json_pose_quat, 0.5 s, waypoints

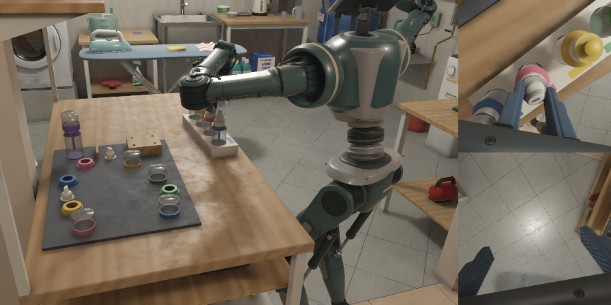R 346 -436 350, 0 0 -100, 0 100 0, 110. L 428 240 140, 21 7 -98, 33 -95 0, 26. Base. Camera -602 1170 639, 64 -63 -44, -69 -72 3
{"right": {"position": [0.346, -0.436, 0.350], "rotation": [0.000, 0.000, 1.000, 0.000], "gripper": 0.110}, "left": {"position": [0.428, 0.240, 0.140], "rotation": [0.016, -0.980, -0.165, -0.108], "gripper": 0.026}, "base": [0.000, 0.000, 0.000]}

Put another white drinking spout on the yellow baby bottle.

{"left": {"position": [0.428, 0.240, 0.146], "gripper": 0.041}}
